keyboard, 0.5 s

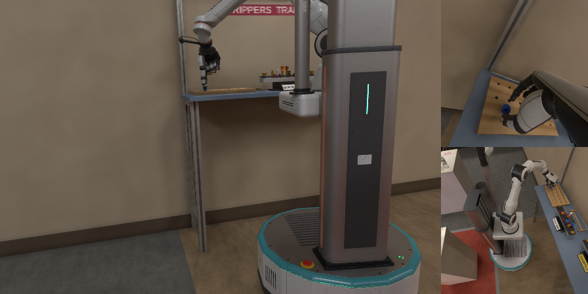R -76 13 1722, 0 100 5, 10 -5 99, 21, tips 31 35 177, 30 97 178, 8 57 91, -14 54 84, -30 53 77. Base. Camera 934, -1 21 98, 100 5 0

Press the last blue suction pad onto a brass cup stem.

> d1 f24 w1 x1
